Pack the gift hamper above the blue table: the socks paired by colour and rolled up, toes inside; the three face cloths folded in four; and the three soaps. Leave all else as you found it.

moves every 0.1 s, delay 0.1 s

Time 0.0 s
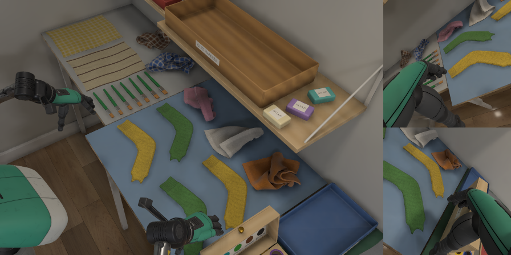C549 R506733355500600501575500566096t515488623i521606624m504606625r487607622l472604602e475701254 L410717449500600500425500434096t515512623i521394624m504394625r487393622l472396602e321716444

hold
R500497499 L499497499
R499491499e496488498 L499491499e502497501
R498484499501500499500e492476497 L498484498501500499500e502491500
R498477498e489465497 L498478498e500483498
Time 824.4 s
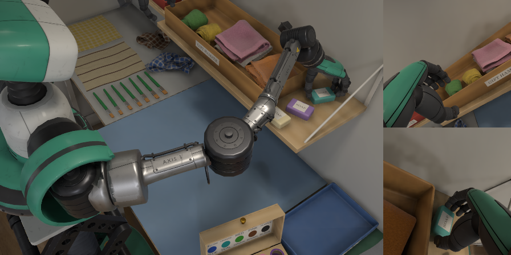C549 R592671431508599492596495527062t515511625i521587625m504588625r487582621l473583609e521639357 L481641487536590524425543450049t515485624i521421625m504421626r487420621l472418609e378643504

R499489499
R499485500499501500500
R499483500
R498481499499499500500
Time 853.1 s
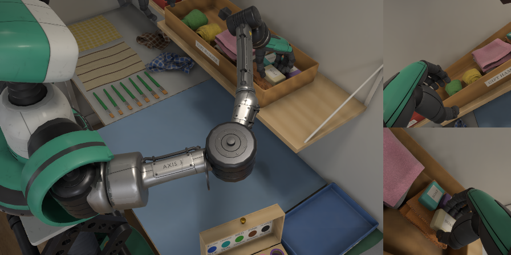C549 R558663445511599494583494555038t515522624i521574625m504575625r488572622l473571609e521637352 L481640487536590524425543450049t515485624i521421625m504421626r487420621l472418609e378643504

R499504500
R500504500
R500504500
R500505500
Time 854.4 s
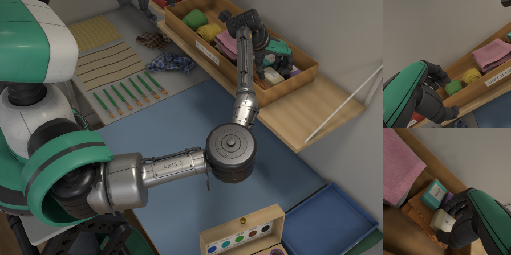C549 R558665445510599494583495555039t515521625i521574626m504575625r488572622l473571609e521637352 L481640487536590524425543450049t515485624i521421625m504421626r487420621l472418609e378643504

Rt500499500i500502500m500502500r500502500l500502500
Rt500498500i500502500m500503500r500503500l500503500
Ri500502500
Rr500502500
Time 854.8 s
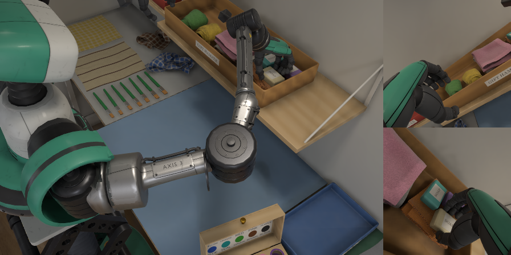C549 R558665445510599494583495555044t515519625i521577625m504577625r488575622l473573609e521637352 L481640487536590524425543450049t515485624i521421625m504421626r487420621l472418609e378643504

Ri500499500r500501500l500501500
hold
hold
R500498499
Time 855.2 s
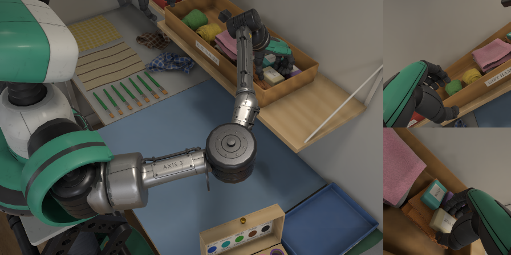C549 R558665445510599494583495555044t515518625i521576625m504578625r488576622l473574609e521637352 L481640487536590524425543450049t515485624i521421625m504421626r487420621l472418609e378643504

R500496499m500501500 Lt500501500i500499500m500499500r500499500l500499500
R500492500
R499489500t500499500i500501500m500499500l500501500 Lt500502500i500498500r500499500l500499500
R499487500500501499500t500498500r500502500l500504500
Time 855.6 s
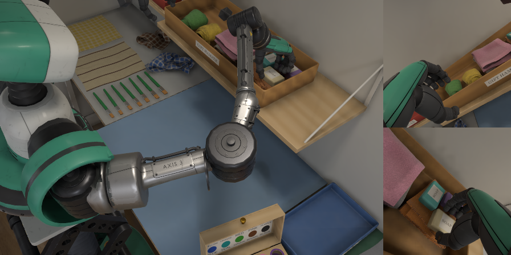C549 R558662445510599494584495555044t515518625i521576625m504578625r488576622l473575609e521636352 L481640487536590524425543450051t515486624i521420625m504420626r487420621l472417609e378643504

R499486499t500497500i500502500m500501500r500503500l500507500 Lt500502500i500498500m500498500r500498500l500498500
R498483499502500499500t500496500i500503500m500503500r500504500l500507500 Lt500503500i500497500m500497500r500497500l500497500
R497480498503500499500t500498500i500502500m500502500r500502500l500503500
R496479497503500499500t500496500i500505500m500504500r500504500l500504500 Lt500504500i500496500m500496500r500496500l500497500
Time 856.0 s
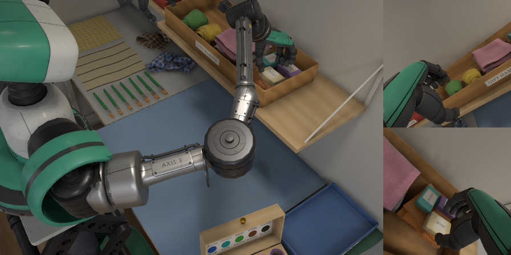C549 R557655445511599496584493554050t515514625i521579625m504580625r488580622l473582609e521634352 L481641488536590524425543450057t515489624i521417625m504418625r487417621l472414609e378643504

R494478496503500499500t500498500i500502500m500501500r500502500l499502500 Lt500502500i500498500m500498500r500498500
R493480495504499498500t500494500i500506500m500505500r500506500l500503500 Lt501505500i500496500m500495500r500495500l500496500
R491483492505499497500t500498500i500502500m500502500r500502500 Lt501502500i500498500m500498500r500498500l500498500
R488485488505499496500t500493500i500506500m500507500r500506500l500504500e501496481 L499500499t500505500i499495500m500495500r500495500l500496499
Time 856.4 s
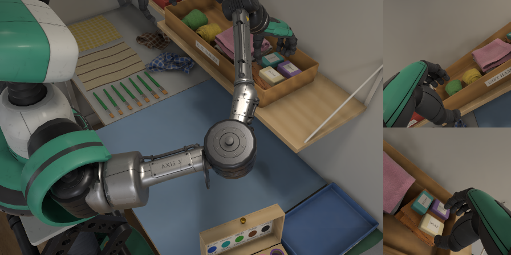C549 R554647443514599502583487554059t515510625i521584626m504584625r488584622l473586609e521632348 L481641488536590524425543450065t515493624i522413625m504413626r487413621l472410609e378643504

R485485485505499496500t500498500i500502500m500502500r500502500e501497478 Lt500502500i499498500m500498500r500498500l500499500
R482487482505499497500t500493500i500507500m500507500r500507500l500506498e500497475 L498499498t500506500i500495500m501494500r500494500l500496498
R480488480505499497500t500497500i500503500m500503500r500503500l500503499e500500475 L498499498t500503500i500498500m501497500r500497500l500498499
R480492479505499497500t500493500i500507500m500507500r500507500l500506498e500504476 L497501499t500506500i500494500m500494500r500494500l500495498
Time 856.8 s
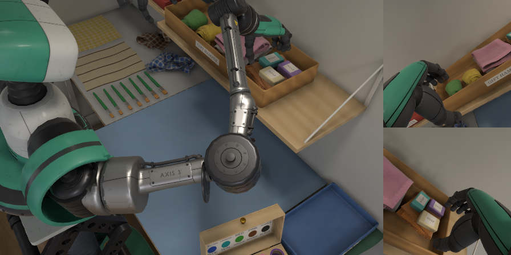C549 R547642436520598510581478554071t515504625i521590626m504590625r488590622l473592608e521632338 L480641487536590524425543450075t515498625i521409626m504408626r487407621l472407608e378644504

R481493480505499496500t500497500i500503500m500503500r500503500l500503499e499504474 L498499499t500503500i500497500m500497500r500498500l500497499
R481498481504499496500t500493500i499506500m500506500r500506500l500505498e498503476 L498500498t500505500i500494500m500495500r500495500l500496498
R482500481503500496500t500496500i499503500m500503500l500503499e497502477 L498500498i500497500
R483499481503500496500t500494500i500506500m500506500r500506500l500505498e497503479 L498498499t500505500i500495500m500495500r500495500l500496498
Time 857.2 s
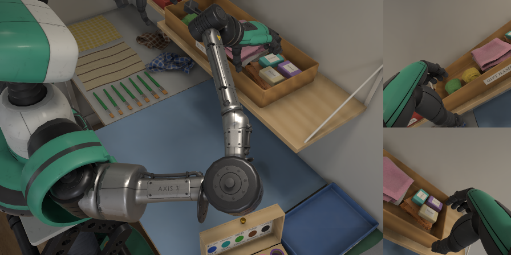C549 R540639428526595517579469553084t515497625i521596626m504596625r488597622l473597606e520633328 L479641486536590524425543450086t515504624i521402626m504403626r487402622l472402606e377643504

R483501481503500496500e496503480 L498499499l500498499
R482501481503500496500t500495500i500505500m500506500r500505500l499504498 L498500499t500504500i500496500m500496500r500496500l500497499
R482502480502500496500r500504500 L498501499m500497500r500497500l500498499
R483501480502500496500t500496499i500503499m500505500r500505500l499504498 L498499499t500504499i500497499m500496500r500495500l500497498
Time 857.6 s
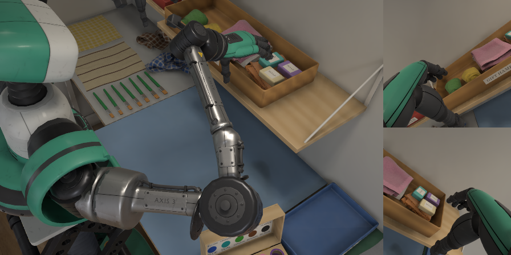C549 R533640420532592521577462551095t515492624i521602625m504602626r487603622l472601604e519634319 L479641486536590524425543450096t515509624i521398625m504398626r487398622l472399604e376643504

R483503480503500496500 L498499498m500496500
R486503483502500497500t500497499i500504499m500503500r500503500l500503498 L498500498t500503499i500496499r500497500l500497498
R490502488501500498500i500504499 L498500499
R495501494i500503499l500501499
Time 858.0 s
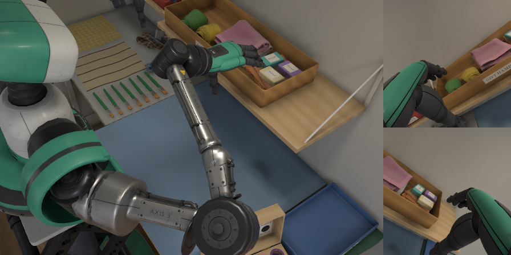C549 R527641413536590524575456550096t515489623i521604625m503606626r487607622l472603603e517636313 L478640485536590524425544450096t515512623i521396625m504394626r487393622l473399604e376643504

Ll499496498
hold
hold
hold
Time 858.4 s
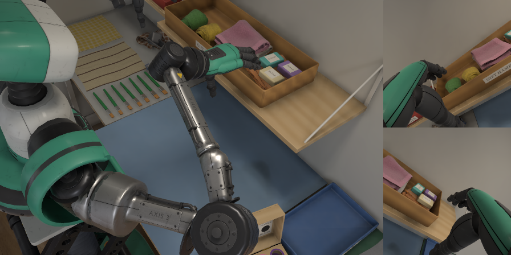C549 R527641413537590524575456550096t515488623i521606624m503606626r487607622l473601604e516636311 L478641486536590524425543450096t515512623i521395624m504394626r487393622l472396602e376643503

hold
hold
hold
hold
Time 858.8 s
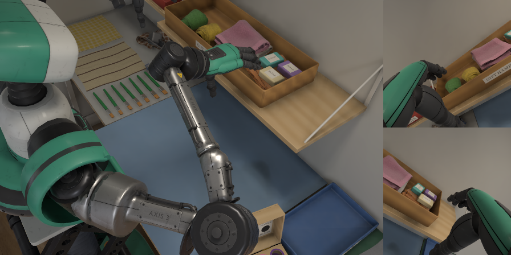C549 R527641413537590524575456550096t515488623i521606624m503606626r487607622l473601604e516636311 L478641485536590524425543450096t515512623i521395624m504394626r487393622l472395602e376643503

hold
hold
hold
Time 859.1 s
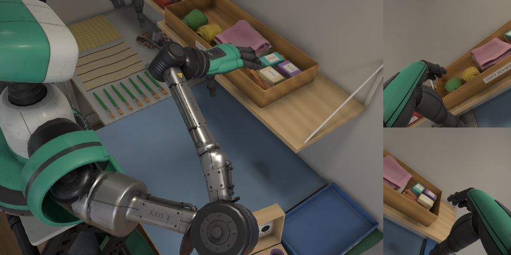C549 R527641413537590524575456550096t515488623i521606624m503606626r487607622l473601604e516636311 L478641485536590524425543450096t515512623i521395624m504394626r487393622l472395602e376643503

hold
hold
hold
hold
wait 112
done
